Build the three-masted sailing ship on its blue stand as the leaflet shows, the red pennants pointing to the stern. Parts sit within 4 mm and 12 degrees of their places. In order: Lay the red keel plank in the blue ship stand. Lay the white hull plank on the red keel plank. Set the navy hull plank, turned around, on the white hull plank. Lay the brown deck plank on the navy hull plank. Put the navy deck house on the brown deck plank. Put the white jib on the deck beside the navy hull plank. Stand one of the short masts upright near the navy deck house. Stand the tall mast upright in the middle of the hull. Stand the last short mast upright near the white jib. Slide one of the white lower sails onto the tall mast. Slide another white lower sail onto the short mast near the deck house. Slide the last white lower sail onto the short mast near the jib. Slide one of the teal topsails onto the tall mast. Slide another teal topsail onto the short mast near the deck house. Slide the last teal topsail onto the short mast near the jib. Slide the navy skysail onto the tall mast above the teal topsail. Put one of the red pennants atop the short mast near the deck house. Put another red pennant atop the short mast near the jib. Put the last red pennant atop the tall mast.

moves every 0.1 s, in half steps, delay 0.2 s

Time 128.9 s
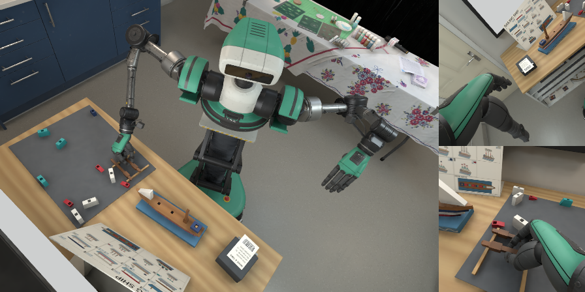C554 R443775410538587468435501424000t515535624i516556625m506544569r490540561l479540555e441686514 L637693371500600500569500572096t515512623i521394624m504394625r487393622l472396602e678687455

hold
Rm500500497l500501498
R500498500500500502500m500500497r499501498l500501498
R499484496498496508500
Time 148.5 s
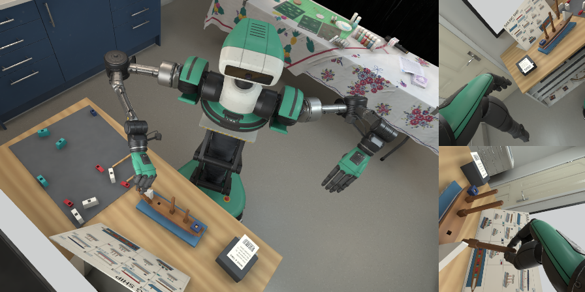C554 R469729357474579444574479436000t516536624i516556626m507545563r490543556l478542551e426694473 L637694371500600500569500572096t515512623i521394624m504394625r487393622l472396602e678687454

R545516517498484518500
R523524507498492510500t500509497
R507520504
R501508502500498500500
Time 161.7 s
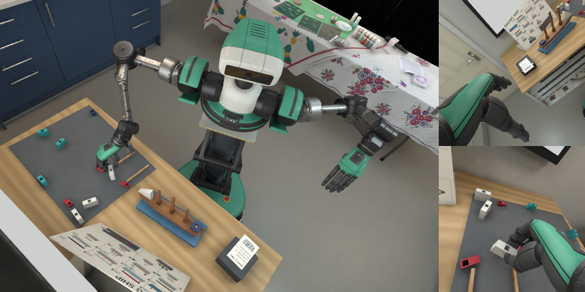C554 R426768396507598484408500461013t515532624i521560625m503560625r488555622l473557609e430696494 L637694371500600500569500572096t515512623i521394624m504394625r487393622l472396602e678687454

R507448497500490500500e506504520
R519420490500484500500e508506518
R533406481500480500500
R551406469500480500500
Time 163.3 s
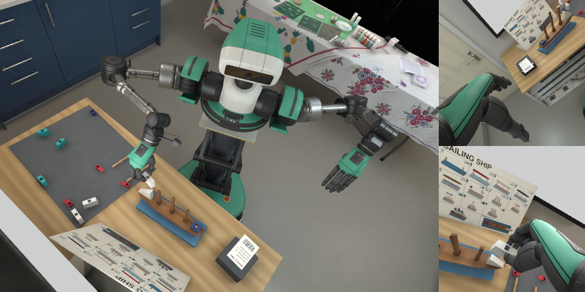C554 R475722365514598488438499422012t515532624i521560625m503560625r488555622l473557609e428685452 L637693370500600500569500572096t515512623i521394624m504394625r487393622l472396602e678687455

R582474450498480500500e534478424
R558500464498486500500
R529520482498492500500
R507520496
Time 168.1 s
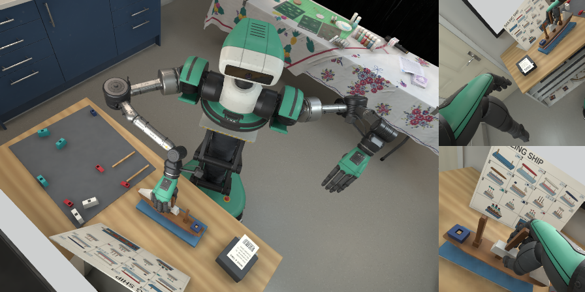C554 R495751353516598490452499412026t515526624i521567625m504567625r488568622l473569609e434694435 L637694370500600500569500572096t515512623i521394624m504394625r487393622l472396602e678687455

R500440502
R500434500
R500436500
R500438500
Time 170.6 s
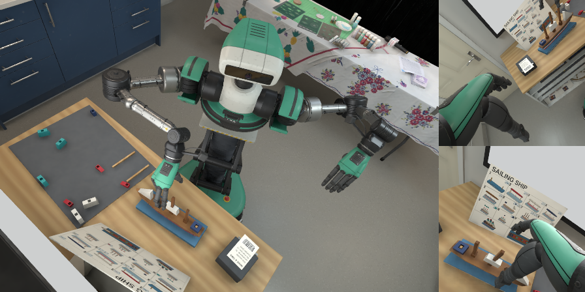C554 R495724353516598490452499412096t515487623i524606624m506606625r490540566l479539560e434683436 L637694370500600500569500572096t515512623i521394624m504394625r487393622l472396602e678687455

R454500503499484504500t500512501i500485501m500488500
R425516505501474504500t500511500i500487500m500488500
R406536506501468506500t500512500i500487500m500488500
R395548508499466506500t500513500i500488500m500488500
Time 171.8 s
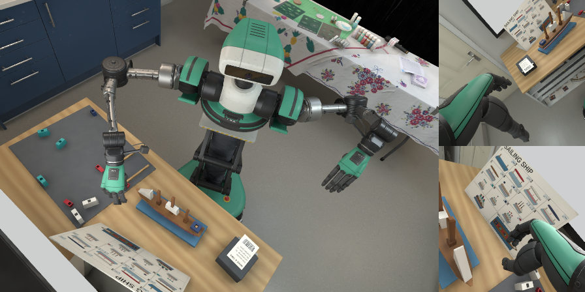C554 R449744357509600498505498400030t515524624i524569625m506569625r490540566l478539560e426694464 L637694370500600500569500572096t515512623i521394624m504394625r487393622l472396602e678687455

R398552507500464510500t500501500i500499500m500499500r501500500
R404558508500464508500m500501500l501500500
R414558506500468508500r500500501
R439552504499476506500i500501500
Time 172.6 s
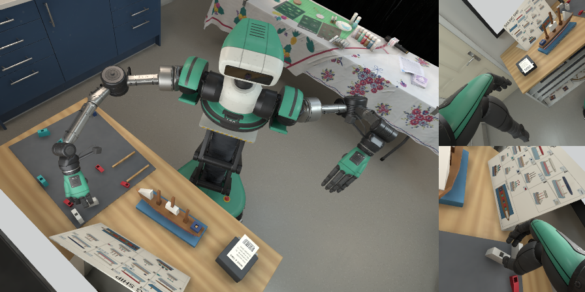C554 R414766360501600500546500411027t515525624i524567625m506568625r490540566l479539560e427700456 L637693370500600500569500572096t515512623i521394624m504394625r487393622l472396602e678687455

hold
R501512504502498500500
R503526507504498501500
R505534505
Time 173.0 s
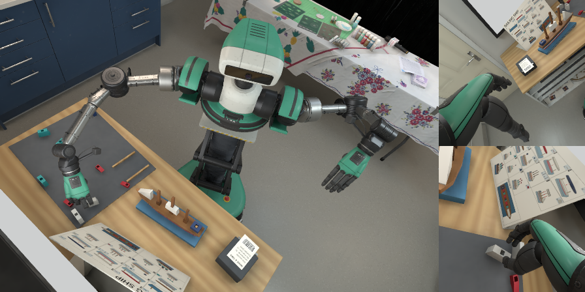C554 R414767360500600500548500412028t515525624i524568625m506568625r490540566l479539560e427700456 L637693371500600500569500572096t515512623i521394624m504394625r487393622l472396602e678687454

R501534502
R500532500
R500528500
R500516500
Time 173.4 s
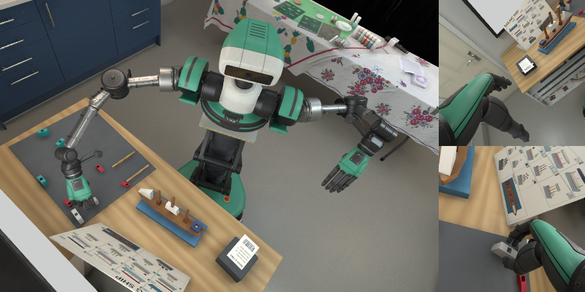C554 R414774361500600502548502412028t515525624i524568625m506568625r490540566l479539560e427702455 L637694370500600500569500572096t515512623i521394624m504394625r487393622l472396602e678687454

hold
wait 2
Rt500505500i500496500m500495500
R500500500
Rt500505500i500495500m500495500
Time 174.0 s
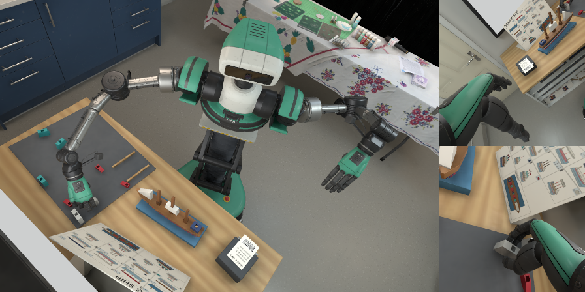C554 R414777361500600502548502412027t515526624i524568625m506568625r490540566l479539560e428703454 L637693371500600500569500572096t515512623i521394624m504394625r487393622l472396602e678687454

Rt500504500i500495500m500495500
Rt500504500i500495500m500495500
Rt500502500i500495500m500495500
Rt500504499i499499499m500499499r500500499
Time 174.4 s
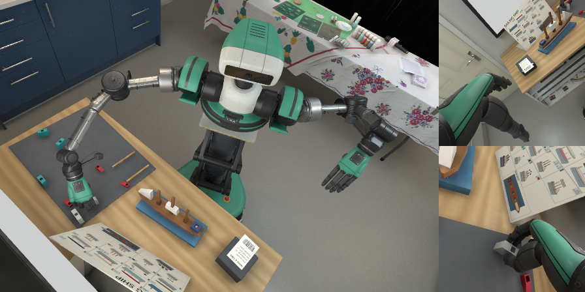C554 R414777361500600502548502412016t515531624i524562625m506562625r490540566l479539560e428703454 L637694370500600500569500572096t515512623i521394624m504394625r487393622l472396602e678687454

Rt501510497i499497499m500497498r500500497l500500498
Rt502516495i499495498m500495497l500500497
Ri499494498m499494497r500500497
R500492500t501514496i499492498m499492497r500500497l501500497e500490500
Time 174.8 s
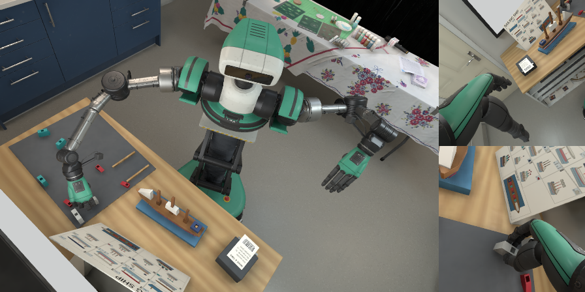C554 R414777361500600502548502412013t515532624i524561626m506561625r490540564l479539559e428703454 L637694370500600500569500572096t515512623i521394624m504394625r487393622l472396602e678687454

R500478500r500500497
R500468500r500500497l501501498
R501470502r500500497l500500498
R500478500
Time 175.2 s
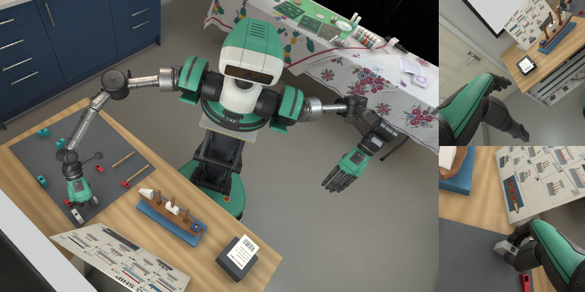C554 R414775361500600501548501412012t515533624i524560626m506560625r490540561l479539556e427702454 L637693370500600500569500572096t515512623i521394624m504394625r487393622l472396602e678687455

R500488500r500501498l500500498
hold
hold
R515480497500506500500m500493497r499501499l500501499
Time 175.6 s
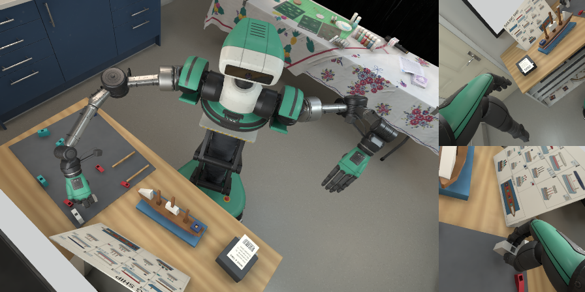C554 R414770361500600502548502412012t515533624i524560626m506560625r490540558l479540553e427700455 L637694370500600500569500572096t515512623i521394624m504394625r487393622l472396602e678687455

R534460494500512498500
R562444490500520498500
R586440485500526498500r500501499l500501499
R600440485500528500500
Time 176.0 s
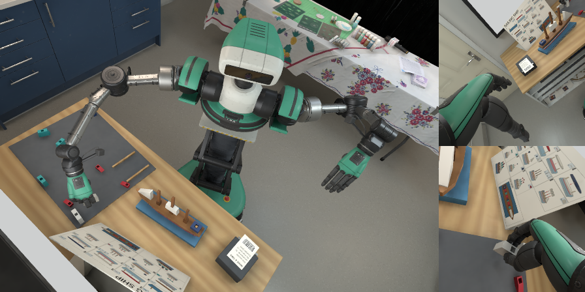C554 R417767360500600502545502411012t515533624i524560626m506560625r490541557l478540552e427699457 L637693370500600500569500572096t515512623i521394624m504394625r487393622l472396602e678687455

R605442484500528498500
R605444482500528498500
R605442482500530498500e502480484
R605444482500530498500e505478470
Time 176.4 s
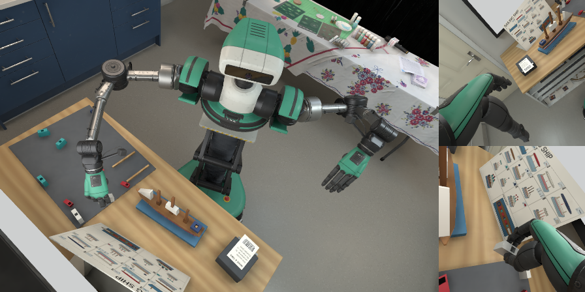C554 R436755357500600502527502404012t515533624i524560626m506560625r490542556l478541551e426695462 L637694371500600500569500572096t515512623i521394624m504394625r487393622l472396602e678687455

R605444484501530496500e507478461 Le500502500
R605444484501530496500e510480451
R603446483502530499500e517474436
R603442481502530499500
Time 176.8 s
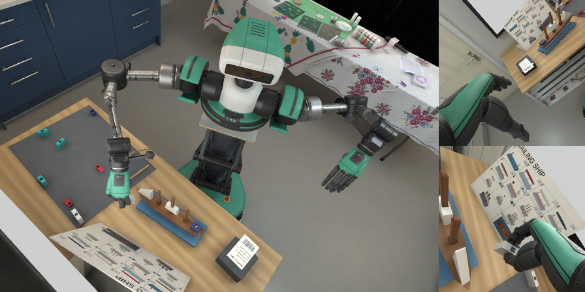C554 R460742353501600502504502400012t515533624i524560626m506560625r490542556l478541551e427690454 L637694371500600500569500572096t515512623i521394624m504394625r487393622l472396602e678687454

R605442482500530498500
R605446484500530498500
R605444484502528499500
R605444484502528500500e560452413
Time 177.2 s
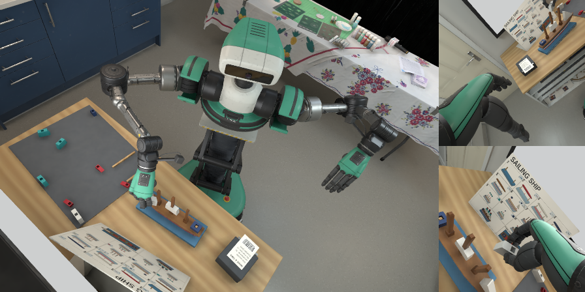C554 R478732349502600502485502401012t515533624i524560626m506560625r490542556l478541551e431686443 L637693370500600500569500572096t515512623i521394624m504394625r487393622l472396602e678687455

R603452483500530500500
R596478484500530500500
R586508485500526498500
R554532490500518498500
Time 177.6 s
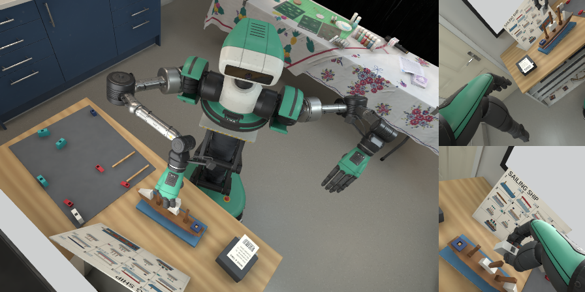C554 R499721345502600501465502406012t515533624i524560626m506560625r490542556l478541551e443677425 L637694370500600500569500572096t515512623i521394624m504394625r487393622l472396602e678687454

R521542497500510500500
R502530500
hold
hold
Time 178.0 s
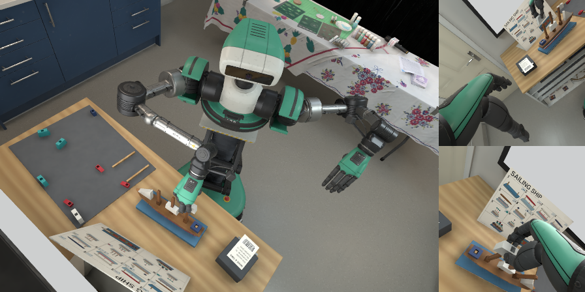C554 R512725343503600501452502412012t515533624i524560626m506560625r490542556l478541551e452677415 L637694370500600500569500572096t515512623i521394624m504394625r487393622l472396602e678687454

hold
R498502500
R496504499e502494500
R498508501
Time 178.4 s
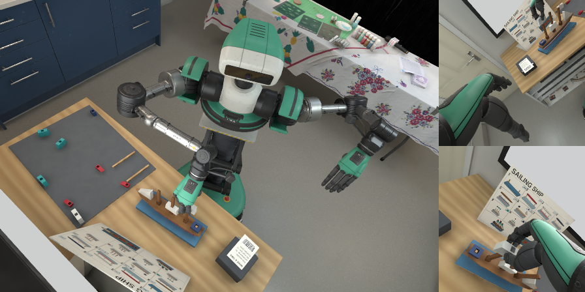C554 R512727343502600501452502412012t515533624i524560626m506560625r490542556l478541551e452678415 L637694371500600500569500572096t515512623i521394624m504394625r487393622l472396602e678687455

R500510502
R500518500
R500522500
R500516500
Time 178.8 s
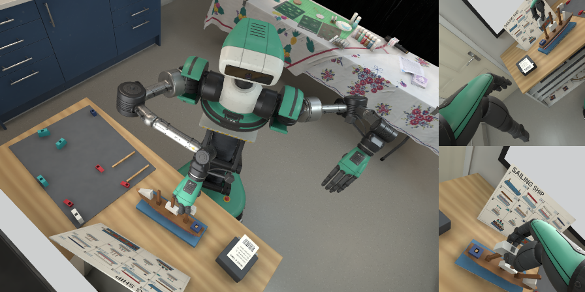C554 R511729343503600501452502412012t515533624i524560626m506560625r490542556l478541551e452678415 L637693371500600500569500572096t515512623i521394624m504394625r487393622l472396602e678687455

hold
hold
hold
R500508502
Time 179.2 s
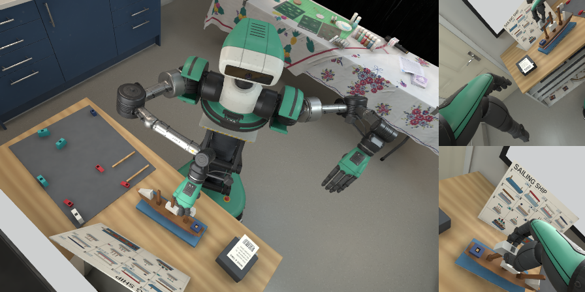C554 R511731343503600501452502412012t515533624i524560626m506560625r490542556l478541551e452679415 L637694370500600500569500572096t515512623i521394624m504394625r487393622l472396602e678687455

R500520502
R500536502
R500546500
R500554500
R500556500e501516496
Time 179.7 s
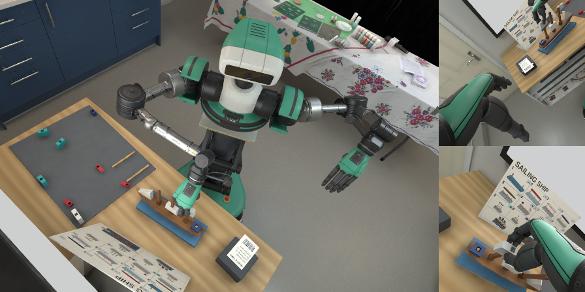C554 R511735344502600501452502412012t515533624i524560626m506560625r490542556l478541551e452681415 L637694370500600500569500572096t515512623i521394624m504394625r487393622l472396602e678687455

R500556500
R500552500
R500544500
R498530500
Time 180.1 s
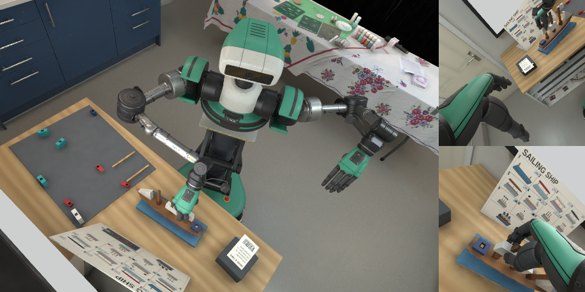C554 R511746343502600501452502412012t515533624i524560626m506560625r490542556l478541551e452685414 L637693370500600500569500572096t515512623i521394624m504394625r487393622l472396602e678687455

R498516500
hold
hold
hold
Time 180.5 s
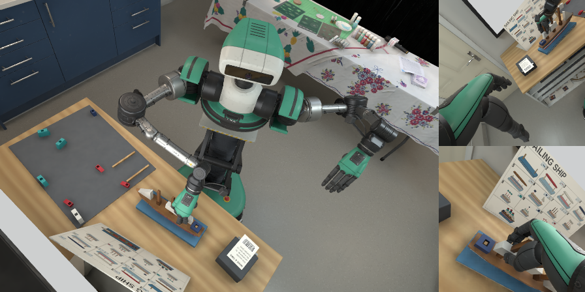C554 R511753343503600501452502412012t515533624i524560626m506560625r490542556l478541551e452688413 L637694370500600500569500572096t515512623i521394624m504394625r487393622l472396602e678687455

Rt500507498i499496499m500497499
Rt500501500i500499500m500499500
Rt500499500i500501500m500501500
Rt500499500i500502500m500502500
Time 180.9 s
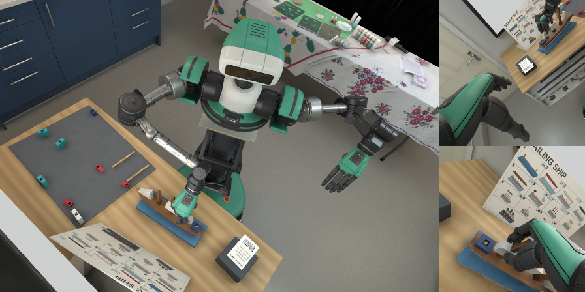C554 R511753343503600501452502412013t515532624i524560626m506560626r490542556l478541551e452688413 L637694370500600500569500572096t515512623i521394624m504394625r487393622l472396602e678687455

Rt500498500i500502500m500502500
Rt500497500i500503500m500503500
Rt500495500i500506500m500506500r500500503l500500502
Rr500499504l500499503
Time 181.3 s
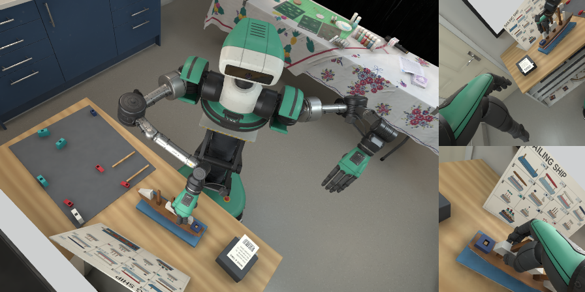C554 R511753343503600501452502412019t515529625i524563626m507563626r490542556l478541551e452688413 L637694370500600500569500572096t515512623i521394624m504394625r487393622l472396602e678687455

Rr500497505l501497504
Rr500499505l501498505
Rr500500504l500500503
Rr500501503l500501503
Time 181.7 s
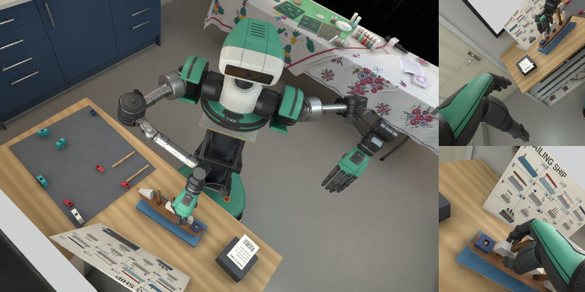C554 R511753343503600501452502412027t515526625i524568626m507568626r490540561l478539555e452688413 L637694370500600500569500572096t515512623i521394624m504394625r487393622l472396602e678687455

R500488502r500500502l500500502
R500466502r500500502
R500442500
R500428500l501500501e501466504
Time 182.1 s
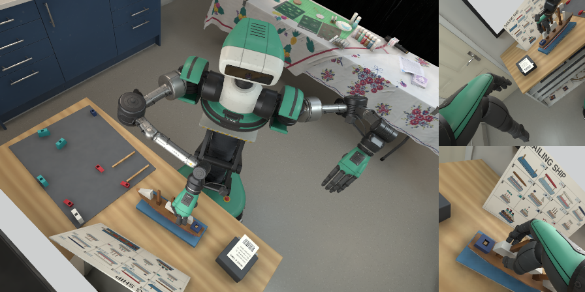C554 R511751344503600501452502412028t515526625i524568626m507568626r490540565l478539559e452687413 L637694370500600500569500572096t515512623i521394624m504394625r487393622l472396602e678687455

R498424500
R495422497500502500500
R471438483500504498500
R436466464499506498500
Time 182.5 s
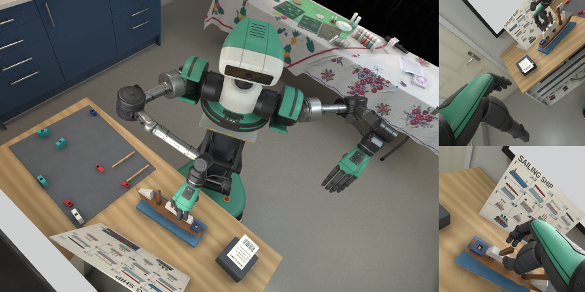C554 R510736343503600501452502412028t515526625i524568626m507568626r490541566l479539560e451681415 L637694370500600500569500572096t515512623i521394624m504394625r487393622l472396602e678687454

R409496452497506497500e471504526
R397516449497506497500
R395524450497508497500
R395528457497508497500
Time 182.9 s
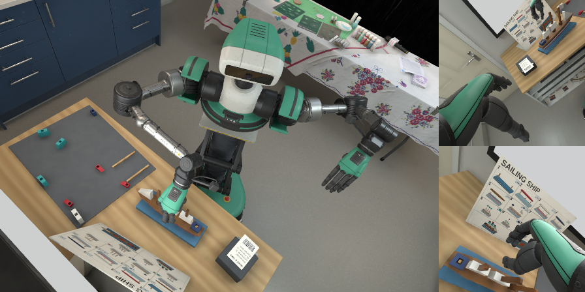C554 R495733335505600499448502414028t515526625i524568626m507568626r490541566l479539560e447681419 L637693370500600500569500572096t515512623i521394624m504394625r487393622l472396602e678687455

R394526462495508497500
R392528470495508497500e475516527
R388528478497508497500
R388526488497508497500
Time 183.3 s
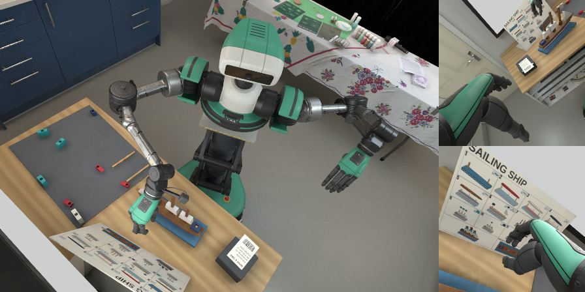C554 R476738327507600497444502417028t515526625i524568626m507568626r490541566l479539560e443685423 L637694370500600500569500572096t515512623i521394624m504394625r487393622l472396602e678687455

R387528500497508497500
R389528511494508499500
R390528521496508499500e473510545
R392528532497508497500
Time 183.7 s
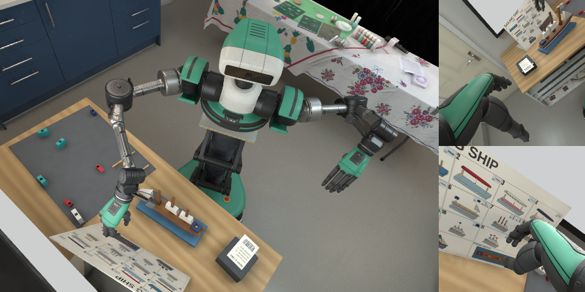C554 R450745326509599495439501421028t515526625i524568626m507568626r490541566l479539560e436690431 L637694370500600500569500572096t515512623i521394624m504394625r487393622l472396602e678687455

R394526539497508497500
R394530547497508497500
R398528550497508497500
R401532553497508497500
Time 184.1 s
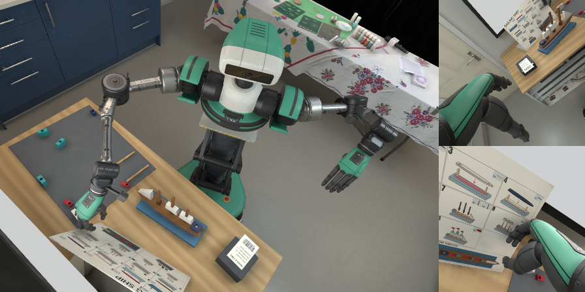C554 R431750332510599492435501424028t515526625i524568626m507568626r490541566l479539560e432692438 L637694371500600500569500572096t515512623i521394624m504394625r487393622l472396602e678687455

R412542551497508497500
R425556546497508497500
R447562533497506497500e494510523
R471556518
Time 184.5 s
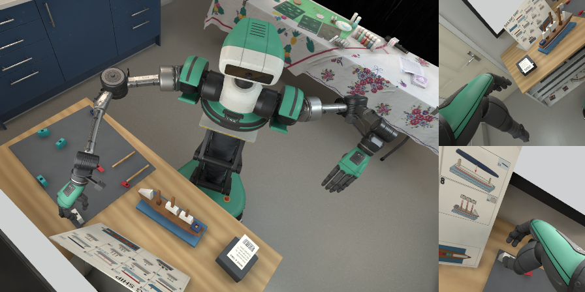C554 R410759344512599489431501428028t515526625i524568626m507568626r490541566l479539560e428696451 L637693371500600500569500572096t515512623i521394624m504394625r487393622l472396602e678687455

R490538506
R498516501500502500500
R500504500
hold
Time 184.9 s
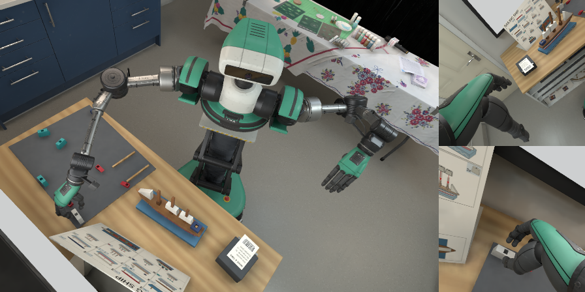C554 R406768346513598488430501429028t515526625i524568626m507568626r490541566l479539560e428698452 L637694370500600500569500572096t515512623i521394624m504394625r487393622l472396602e678687455

hold
hold
R500510498
R499522496501498502500
R499530496
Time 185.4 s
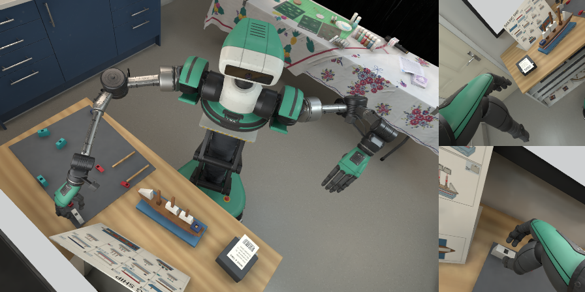C554 R406768346513598488429501429028t515526625i524568626m507568626r490541566l479539560e428698451 L637693370500600500569500572096t515512623i521394624m504394625r487393622l472396602e678687455

R499530498
R500530500
R500524500
R500514500
